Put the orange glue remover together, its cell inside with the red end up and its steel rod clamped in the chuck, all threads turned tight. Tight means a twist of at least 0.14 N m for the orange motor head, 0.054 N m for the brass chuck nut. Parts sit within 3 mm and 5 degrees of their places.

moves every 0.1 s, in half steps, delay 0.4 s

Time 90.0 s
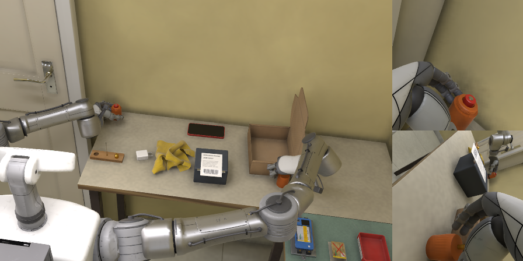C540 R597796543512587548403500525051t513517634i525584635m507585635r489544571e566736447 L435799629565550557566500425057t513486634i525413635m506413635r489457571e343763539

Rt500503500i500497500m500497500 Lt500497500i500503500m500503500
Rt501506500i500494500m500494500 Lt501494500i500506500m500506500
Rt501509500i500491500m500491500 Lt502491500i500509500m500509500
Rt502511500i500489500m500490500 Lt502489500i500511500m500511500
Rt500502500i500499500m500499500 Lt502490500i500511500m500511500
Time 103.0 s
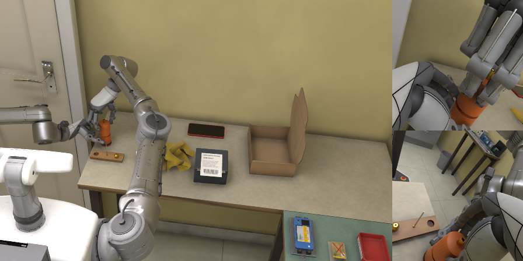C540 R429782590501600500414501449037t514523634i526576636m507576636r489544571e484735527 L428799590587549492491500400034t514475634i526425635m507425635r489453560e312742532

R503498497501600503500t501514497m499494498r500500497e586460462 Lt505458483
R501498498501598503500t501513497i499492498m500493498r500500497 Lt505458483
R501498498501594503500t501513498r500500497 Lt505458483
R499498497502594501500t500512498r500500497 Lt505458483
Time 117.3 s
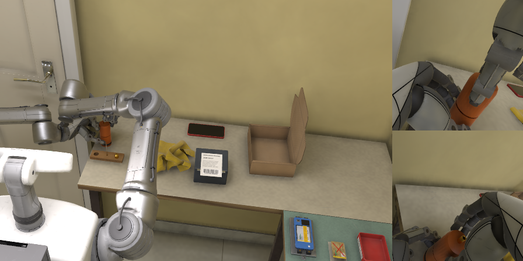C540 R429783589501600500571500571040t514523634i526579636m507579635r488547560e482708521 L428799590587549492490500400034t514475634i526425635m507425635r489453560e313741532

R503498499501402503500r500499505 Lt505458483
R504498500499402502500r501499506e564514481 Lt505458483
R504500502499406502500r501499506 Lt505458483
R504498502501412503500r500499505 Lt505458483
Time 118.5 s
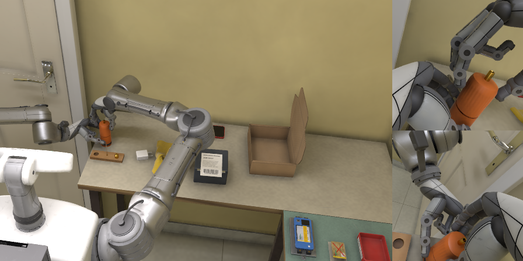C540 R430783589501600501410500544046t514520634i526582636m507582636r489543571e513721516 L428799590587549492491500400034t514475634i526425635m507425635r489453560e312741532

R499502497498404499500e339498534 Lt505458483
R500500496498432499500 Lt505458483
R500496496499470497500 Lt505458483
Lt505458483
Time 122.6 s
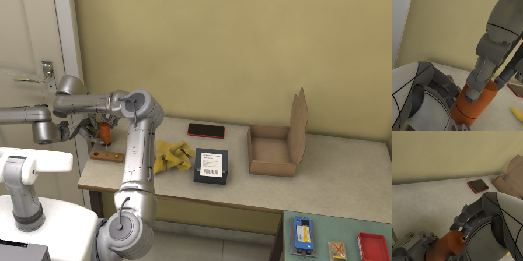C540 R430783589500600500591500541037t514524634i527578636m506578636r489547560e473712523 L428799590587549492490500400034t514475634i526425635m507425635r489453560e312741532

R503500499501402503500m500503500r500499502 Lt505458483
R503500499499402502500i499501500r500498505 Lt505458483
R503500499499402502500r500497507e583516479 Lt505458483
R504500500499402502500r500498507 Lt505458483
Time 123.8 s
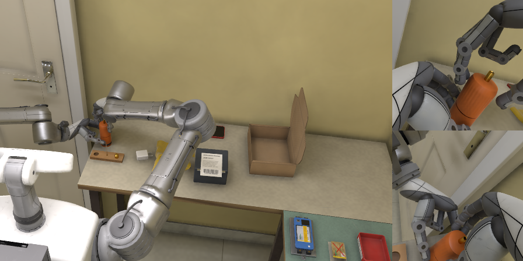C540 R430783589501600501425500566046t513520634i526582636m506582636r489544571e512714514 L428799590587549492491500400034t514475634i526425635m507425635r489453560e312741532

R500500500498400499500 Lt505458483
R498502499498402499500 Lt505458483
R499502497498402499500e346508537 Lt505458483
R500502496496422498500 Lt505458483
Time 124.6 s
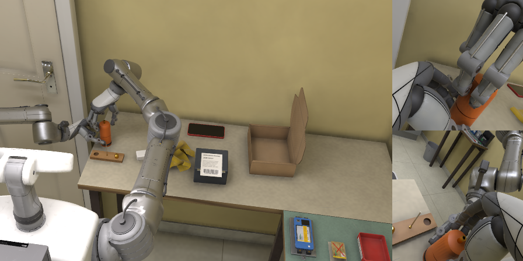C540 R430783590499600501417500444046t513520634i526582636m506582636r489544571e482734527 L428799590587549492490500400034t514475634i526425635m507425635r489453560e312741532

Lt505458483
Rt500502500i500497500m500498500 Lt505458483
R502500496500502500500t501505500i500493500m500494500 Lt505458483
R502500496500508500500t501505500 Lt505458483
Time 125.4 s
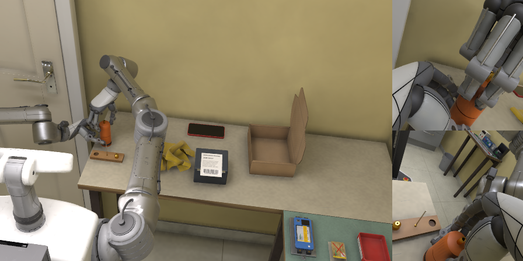C540 R430783589500600500419500441040t514522634i526577636m506578636r489544571e478734527 L428799590587549492490500400034t514475634i526425635m507425635r489453560e312742532

R503500499501598503500t501516497i499492498m500495497e605466463 Lt505458483
R503498499501600503500t501515497m500494498r500500497 Lt505458483
R501498498501594503500t501514497i498491498m500493498r500500497 Lt505458483
R501498498501588503500t501514497r500500497e524416467 Lt505458483
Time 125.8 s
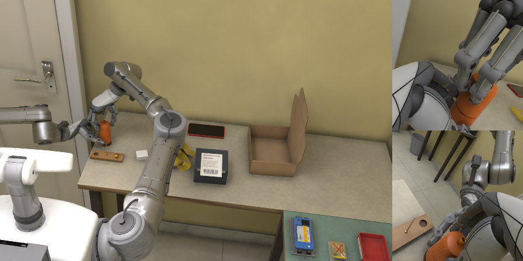C540 R430783589501600500403502476036t514523634i526575636m506576636r489544571e493732525 L428799590587549492490500400034t514475634i526425635m507425635r489453560e312741532

R501498498503584503500t501514497r500500497 Lt505458483
R500498496502582501500t501514497r500501497e489432482 Lt505458483
R500498496502582501500t501514497r500501497e495482496 Lt505458483
R501500498502588501500t501513498r500501497 Lt505458483
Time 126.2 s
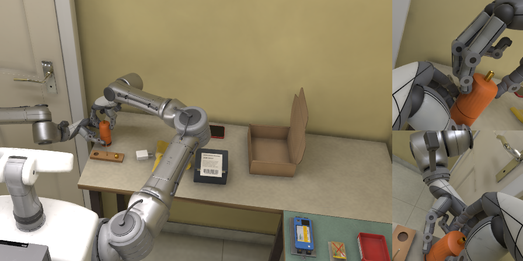C540 R430783589501600499410502543035t514524634i526575636m506575635r489544567e510721517 L428799590587549492490500400034t514475634i526425635m507425635r489453560e312741532

R501500498502596501500t500513498 Lt505458483
R499498497502600501500t500513498i499490498r500501498 Lt505458483
R498498499503600499500t500513497e428490522 Lt505458483
R498500499501598498500t500513497r500502499 Lt505458483
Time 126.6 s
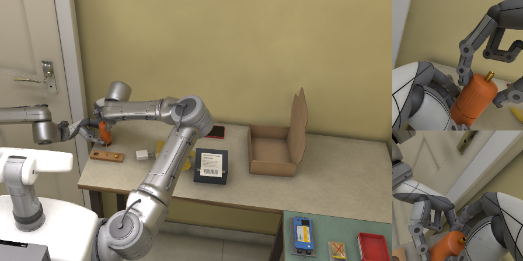C540 R430783589501600499457501590034t514525634i526575636m506576635r489545562e509709514 L428799590587549492490500400034t514475634i526425635m507425635r489453560e312741532

R498498499501598498500t500513497e401490523 Lt505458483
R501498498501598498500t500513497 Lt505458483
R499498497501600498500t500513497 Lt505458483
R499500497499600497500t500513497e390512515 Lt505458483
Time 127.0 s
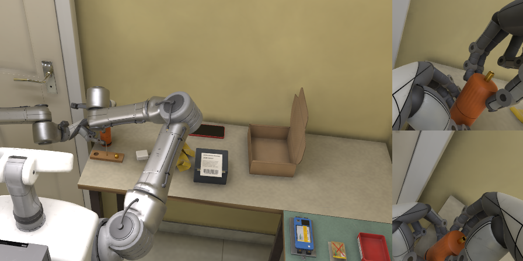C540 R430783589499600500518500598034t514525634i526576636m506576635r489546560e501707516 L428799590587549492490500400034t514475634i526425635m507425635r489453560e312741532

R499500497499588497500t500513497 Lt505458483
R499498497501552498500t500513497e438510505 Lt505458483
Rt500513498 Lt505458483
Rt500513498 Lt505458483
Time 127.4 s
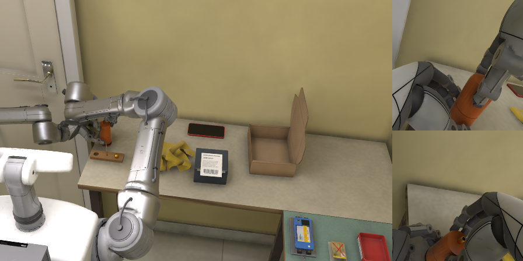C540 R430783589499600500583501556034t514525634i526575636m506576635r489547560e477707521 L428799590587549492490500400034t514475634i526425635m507425635r489453560e313741532

Rt500513498 Lt505458483
Rt500508499i499493499m500495499 Lt505458483
R501498498498498499500t500502500i500498500m500499500 Lt505458483
R501500498498490499500t500499500i500501500m500501500 Lt505458483
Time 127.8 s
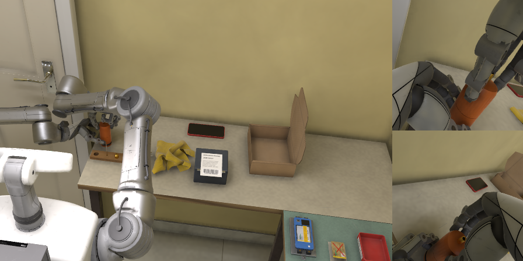C540 R430783589500600501593500536034t514525634i526575636m506576635r489547560e470708522 L428799590587549492490500400034t514475634i526425635m507425635r489453560e312741532

R501500498500470500500 Lt505458483
R501500498500448500500t500499499 Lt505458483
R503498499500426500500t500499500i500500499m500501500e566484491 Lt505458483
R503500499500410500500t499496500i500503500m500504500 Lt505458483
R501500498501402503500t499496500i499506499m500505499r500498504e593494484 Lt505458483
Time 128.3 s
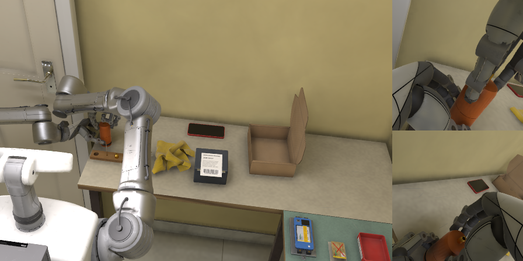C540 R430783589500600500590500544038t514524634i527578636m506578636r489547560e472707521 L428799590587549492490500400034t514475634i526425635m507425635r489453560e312741532

R503500499499402502500t500498500i499505500m500503500r500497507 Lt505458483
R503498499499402502500i499502500r500497507 Lt505458483
R504498502499402502500i500499500r500499506e585520482 Lt505458483
R504500502501402503500r500500504e570516482 Lt505458483
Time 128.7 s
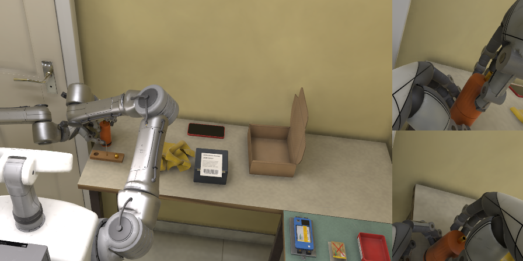C540 R429783589501600500548500588044t514520634i526581636m506581635r489546561e488704519 L428799590587549492490500400034t514475634i526425635m507425635r489453560e312742532

R504498502501404503500r500500503 Lt505458483
R502500501498412504500 Lt505458483
R503498503498420504500 Lt505458483
R501498503501422503500e516542509 Lt505458483
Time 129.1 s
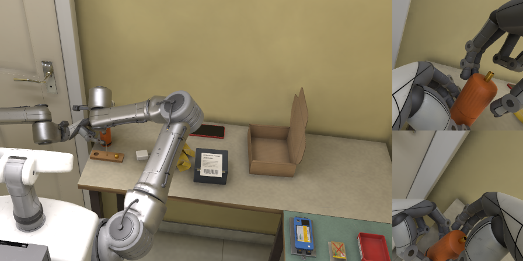C540 R430783589502600500479500598046t514520634i526582635m506582636r489544569e505706514 L428799590587549492491500400034t514475634i526425635m507425635r489453560e312741532

R500498500501422503500e521590521 Lt505458483
R502500501500420500500e506610529 Lt505458483
R504502500498412499500 Lt505458483
R503500499498404499500 Lt505458483
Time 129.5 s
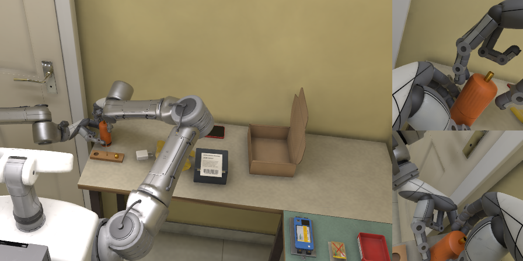C540 R430783589501600500432501573046t514520634i526582635m506582636r489544571e510708513 L428799590587549492491500400034t514475634i526425635m507425635r489453560e312741532

R501500498498402499500 Lt505458483
R498500499498402499500 Lt505458483
R498500499496400498500e352516535 Lt505458483
R499502497496412498500 Lt505458483
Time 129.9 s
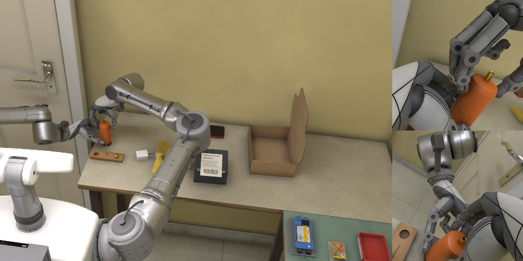C540 R430783589500600501401500512046t514520634i526582635m506582636r489544571e508729519 L428799590587549492491500400034t514475634i526425635m507425635r489453560e312741532

R500500496499448497500 Lt505458483
R503502495499482497500 Lt505458483
Re477492503 Lt505458483
R503500497499500497500 Lt505458483
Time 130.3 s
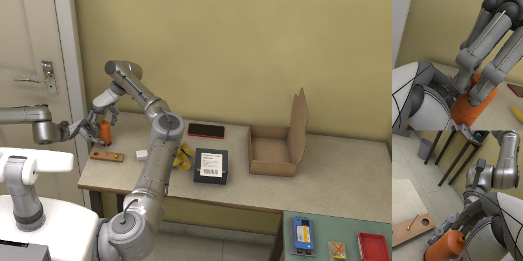C540 R430783590499600501415499447046t514520634i526582635m506582636r489544571e484734527 L428799590587549492490500400034t514475634i526425635m507425635r489453560e312741532

Lt505458483
Lt505458483
Rt500502500i500497500m500497500 Lt505458483
R502500496500502500500t501505500i500494500m500494500 Lt505458483
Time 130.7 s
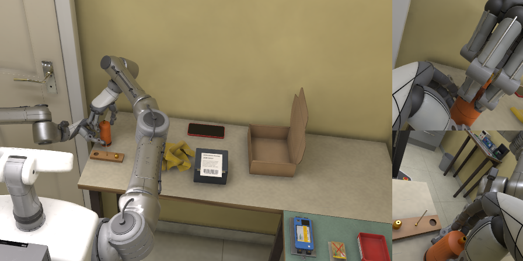C540 R430783589499600500420500440046t514520634i526582635m506582636r489544571e479734527 L428799590587549492491500400034t514475634i526425635m507425635r489453560e312741532

R501500498500510500500 Lt505458483
R503500499500530500500t500500499i500495500m500494500 Lt505458483
R503500497500552500500t500499500i500495500m500495500 Lt505458483
R503498497500578500500t500504499i499498499m500498499e612492477 Lt505458483
R503498499502596501500t501509499i499497499m500497498r500500498e617472466 Lt505458483
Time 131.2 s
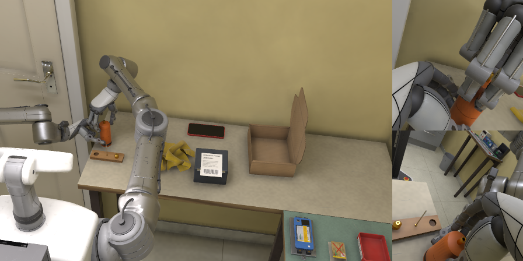C540 R430783589500600500420500441041t514522634i526579635m506579636r489544571e479733527 L428799590587549492490500400034t514475634i526425635m507425635r489453560e312741532

R503500499501604503500t501513498i499496499m500495498r500500497 Lt505458483
R503498497503602503500t501511498i499495499m500494498r500500497e578438461 Lt505458483
R501498498503594503500t500511498i499494499r500500497 Lt505458483
R501498498503586503500t500510499m500493498r500500497e513414471 Lt505458483
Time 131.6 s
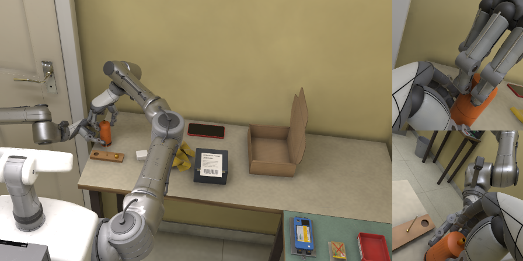C540 R430783589502600500404502472037t514522634i526575636m506575636r489544571e494732524 L428799590587549492490500400034t514475634i526425635m507425635r489453560e312741532

R501498498501582503500t500510499r500500497 Lt505458483
R500500496501580503500t500510498r500501497e488450488 Lt505458483
R502500496502582501500t500510498r500501497e494492499 Lt505458483
R501500498502590501500t500510498r500501497 Lt505458483
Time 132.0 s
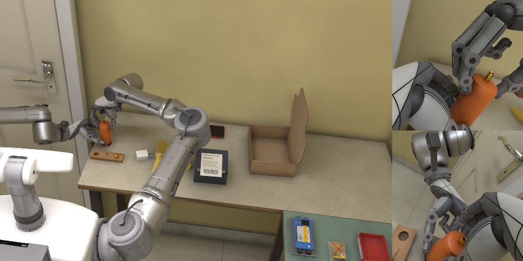C540 R430783589502600500409501542035t514524634i526576635m507576635r489544567e511719516 L428799590587549492490500400034t514475634i526425635m507425635r489453560e312741532

R498500499502598501500t500509498i499493498 Lt505458483
R499500497503604499500t499509498r500501498e434490523 Lt505458483
R499500497501604498500t499509498 Lt505458483
R498498499501604498500t499509498r500501499 Lt505458483
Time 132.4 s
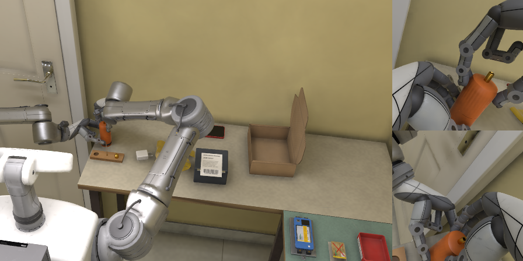C540 R430783589500600499448501585035t514525634i526576636m507576636r489545563e510708513 L428799590587549492490500400034t514475634i526425635m507425635r489453560e312741532

R500498500501604498500t499509498e394496524 Lt505458483
R499498497501604498500t499509498i499493499 Lt505458483
R499498497501596498500t499510498 Lt505458483
R499498497499560497500t499510498 Lt505458483
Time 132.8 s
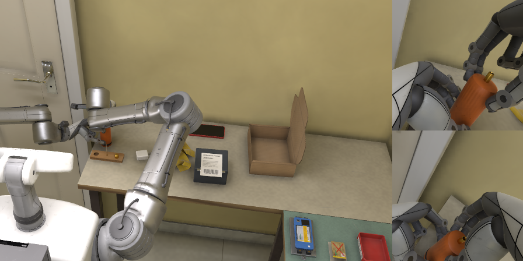C540 R430783589499600500527501596035t514525634i526576635m507576636r489546561e494707518 L428799590587549492490500400034t514475634i526425635m507425635r489453560e313741532

Rt499510498 Lt505458483
Rt499510498 Lt505458483
Rt499510498 Lt505458483
R501500498500500500500t499510498 Lt505458483
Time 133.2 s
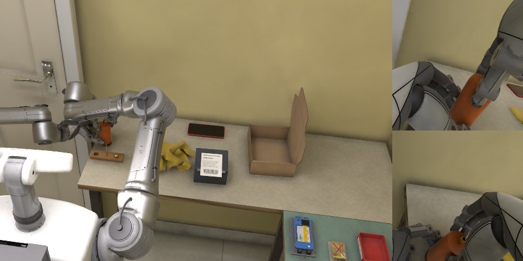C540 R430783589499600500578501562035t514525634i526576635m507576636r489546560e480708521 L428799590587549492490500400034t514475634i527425635m507425635r489453560e313741532

Rt499510498 Lt505458483
Rt499510498 Lt505458483
Rt499510498 Lt505458483
Rt499508499i499495499m500494498 Lt505458483
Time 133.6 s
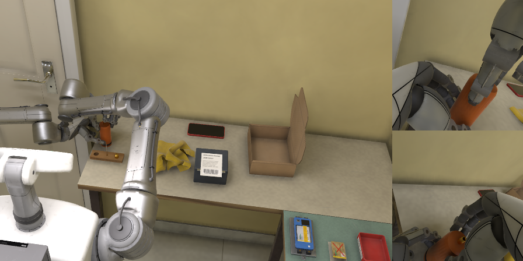C540 R430783589500600500584500554035t514525634i526576635m507576636r489546560e477708522 L428799590587549491490500400033t514475634i527425635m507425635r489453560e313741532

R501498498500500500500t500503500i500498500m500498500 Lt505458483
R499498497501496498500t500499500i500501500m500501500 Lt505458483
R499500497501478498500 Lt505458483
R501500498500456500500t500499500 Lt505458483
R503500499499430502500t500498500i499500500m500500499 Lt505458483
R503498499500410500500t500497500i500502500m500502500e585496484 Lt505458483
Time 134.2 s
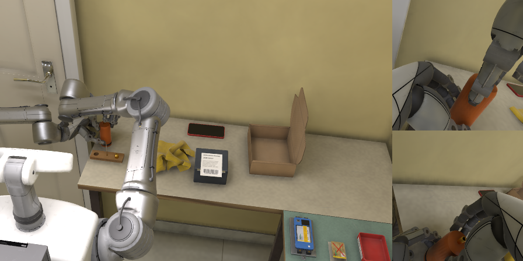C540 R430783589500600500583500555036t514524634i527576636m507577636r489546560e477708522 L428799590587549491490500400033t514475634i527425635m507425635r489453560e313741532

R501500498500400500500t499496500i500503500m500504500 Lt505458483
R501498498499398502500t500498500e591510478 Lt505458483
R502500501499396502500 Lt505458483
R504500502499398502500i500501500r500499503e574516479 Lt505458483
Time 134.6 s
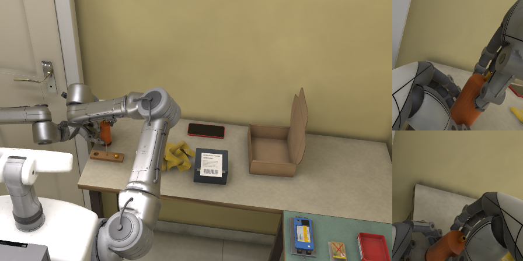C540 R430783589501600500549500587041t514522634i526579636m507579636r489546560e490707519 L428799590587549492490500400034t514475634i527425635m507425635r489453560e313741532

R504498502501402503500r500499506 Lt505458483
R504498502500408504500r500499506 Lt505458483
R504498502499414502500i499500500m500499500r500499506 Lt505458483
R501498503499418502500r500499505e511544510 Lt505458483
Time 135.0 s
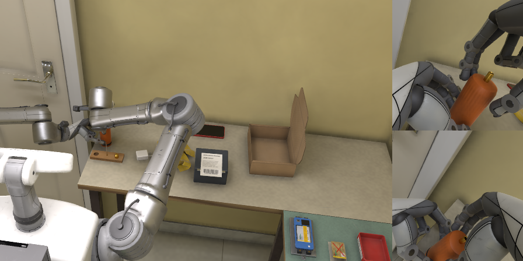C540 R429784589502600500477501597045t514520634i526581636m507582636r489546561e506709515 L428799590587549492490500400034t514475634i527425635m507425635r489453560e312741532

R497498501499418502500r500499504e509594524 Lt505458483
R502502501499410502500e495616531 Lt505458483
R504502500497404501500 Lt505458483
R501500498498398499500 Lt505458483
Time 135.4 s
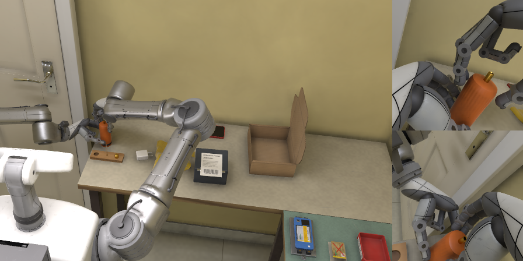C540 R430783589501600500429501570045t514520634i526582636m507582636r489544568e511711513 L428799590587549492490500400034t514475634i527425635m507425635r489453560e312741532

R499500497498402499500 Lt505458483
R499500497497436501500 Lt505458483
Lt505458483
Lt505458483
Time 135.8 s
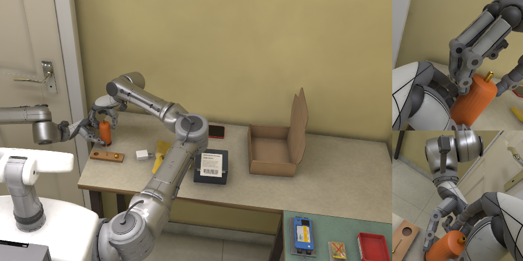C540 R430783589500600501400500502045t514520634i525582636m507581636r489544571e506732521 L428799590587549492491500400034t514475634i527425635m507425635r489453560e312741532

Lt505458483
Rt500501500i500498500m500497500 Lt505458483
Rt501505500i500494499m500494499 Lt505458483
R501500498 Lt505458483
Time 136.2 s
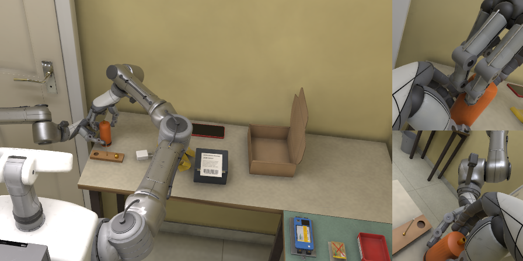C540 R430783589499600500403500475045t514520634i525582636m507581636r489544571e497735524 L428799590587549492490500400034t514475634i527425635m507425635r489453560e312741532

Ri500495500m500494500 Lt505458483
Rt500499500i500497500m500500501 Lt505458483
Ri500496500m500501500 Lt505458483
Rt501507499i500499500m500497499 Lt505458483
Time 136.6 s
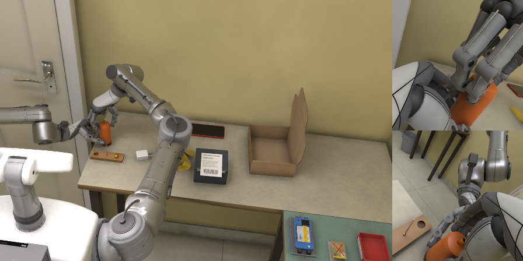C540 R430783589500600500403500475038t514523634i525577635m507577635r489544571e497735524 L428799590587549492490500400034t514475634i527425635m507425635r489453560e312741532

Rt501514498i500497499m500493498r500500497 Lt505458483
R503500499500502500500t501511498i500498499m500495498 Lt505458483
R501500498500512500500t501512498i499496499m500495498r500500497 Lt505458483
R501500498500526500500t501512498m499494498r500500497e526490492 Lt505458483
R503500499500544500500t501513497i499495499r500500497 Lt505458483
R503500499500556500500t501515497m499493498r500500497 Lt505458483
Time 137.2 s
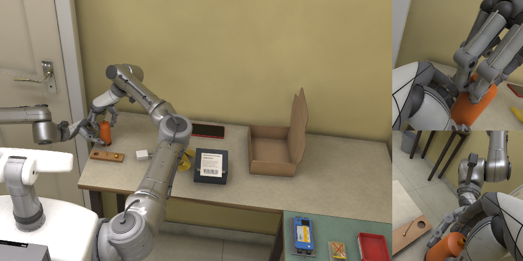C540 R430783589500600500403500475036t514523634i526575635m507575635r489544569e497735524 L428799590587549492490500400034t514475634i527425635m507425635r489453560e312741532

R503500499502560501500t501517497i499494499m500492498r500501497 Lt505458483
R501500498502558501500t501517496r500501497 Lt505458483
R501500498501538503500t501517496m500491497r500501497e524476487 Lt505458483
Rt501516496i499493498 Lt505458483
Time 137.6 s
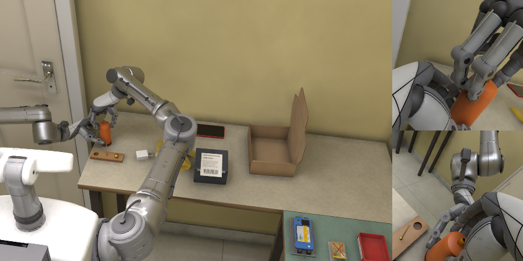C540 R430783589501600500400501497035t514524634i526575635m507576635r489544566e505732521 L428799590587549492490500400033t514475634i527425635m507425635r489453560e313741532

Rt501516496r500501498 Lt505458483
R502500501500502500500t501516496 Lt505458483
R503500499500504500500t501516496i498494499r500502499 Lt505458483
R501498498500516500500t501516496 Lt505458483
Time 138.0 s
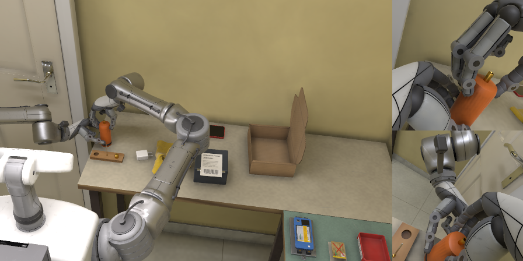C540 R430783589500600500404500529035t514525634i526574635m507576635r489545562e511727518 L428799590587549491490500400033t514474634i527425635m507425635r489453560e313741532

R500498500500526500500t501516497 Lt505458483
R502500501500520500500t501516497 Lt505458483
Rt501516496 Lt505458483
Rt501516496 Lt505459483
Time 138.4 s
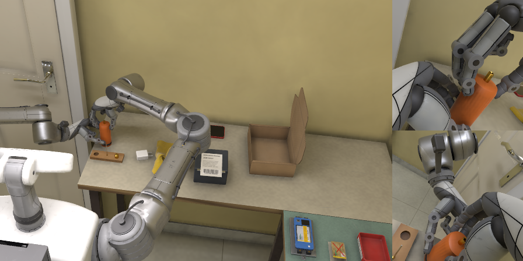C540 R430783589500600500405500531034t514525634i526574635m507576635r489546560e512727518 L428799590587549491490500401033t514474634i527425635m507425635r489453560e313741532

R502500501t501516496 Lt505459483
Rt501512498i499496499m499493498 L500516500t503468489i497517495m499517494
Rt500504500i500499500m500497500 L500510500t501489498i499506499m500506499
R502498501t500499500i500501500m500501500 L500504500t500501500i500499500m500500501
L500500500m500499500
R501494498501502498500t500499500i500501500 L501498498i500499500
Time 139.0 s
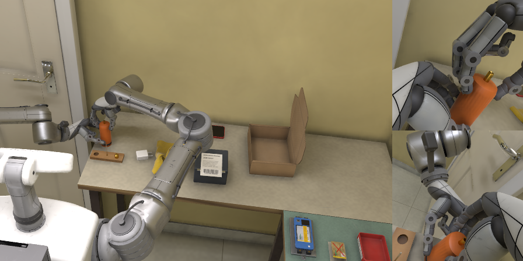C540 R430783589500600500408500540035t514524634i526574635m507576635r489547560e513725516 L428799590587549491490500401033t515474634i527425636m507425635r489453560e313741532

R500478496505504498500m500501500 Lt500500499m500499499
R499462493511508496500t500497500i500503500m500503500 Lt500502500i500497500m500497500
R500446491514510493500t499494500i499509500m500506500r500499503 Lt499506500i499493500m500494500r500501503
R501442489518510491500t499492500i499511500m500509500r500497506 Lt499508501i499491500m500491500r500501506
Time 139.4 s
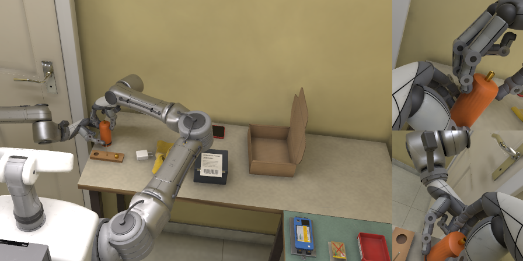C540 R430783589500600500409500541038t514522634i526576635m507578636r489547560e513725516 L428799590586550492490500400038t514477634i527423636m507423636r489453560e313740532

R499454484525504489500t498490500i500512500m500510500r500497507e508454482 Li499495500m500494500
R500472476527496488500t499492500i500509500m499509500r500498507 Lt500502500r500501506
R501490470529488489500r500499505 Lr500502505
R503502466531486490500
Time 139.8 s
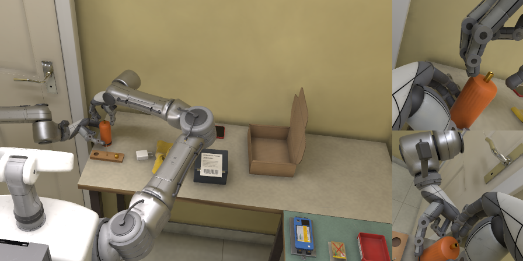C540 R430775589504600508411500546048t513518634i526582635m507582636r489546562e514719514 L428799590586550492491500400046t514480634i527418636m507418636r489454562e312740532

R502508463531484490500 Lr500501502
R502508463529484489500r500500501 L501498498
R503508464529484489500 L501490498
R503508464530484487500 L500482496
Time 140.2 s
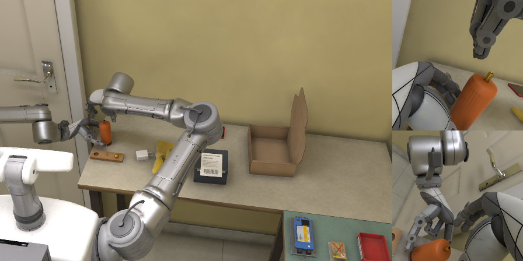C540 R430770584512594531409498541067t512509634i526593635m507593636r489543570e519711509 L428799590586550492491500400054t513484634i526414636m507414636r489456570e312740532

R503510464532484488500 L502476496
R501510465531486490500 L502474496499500502500
R503514466531488490500 L502470496
R503518466531492490500e513544500 L500470496
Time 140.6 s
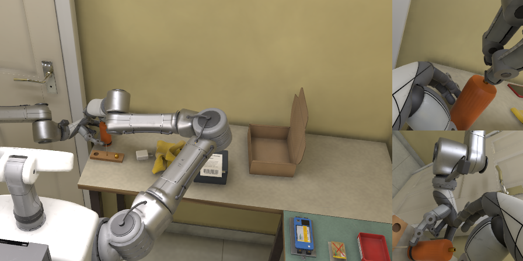C540 R431771578515584552405498530068t512509634i526593635m506593636r489543571e526716506 L428797590586550492491500400054t513484634i526414636m507414636r489456571e312739532

R502526468532500488500e507558508 L500474496500498500500
R499532469533506491500e498570514 L502480496
R498534471532508493500 L501490498
R500532471530508492500 L501496498
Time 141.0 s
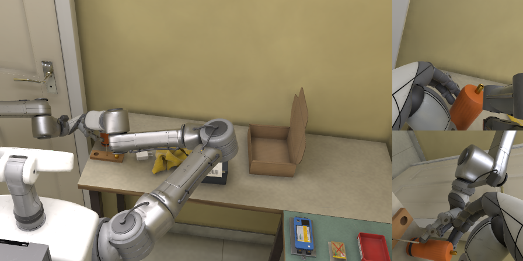C540 R431774571515569571402500521068t512509634i526593635m506593636r489543571e531725505 L428792590586551492491499400054t513484634i526414636m507414636r489456571e313732532

R500526476525508494500
R498520479520506494500
R499514484515504496500
R501510489511504496500
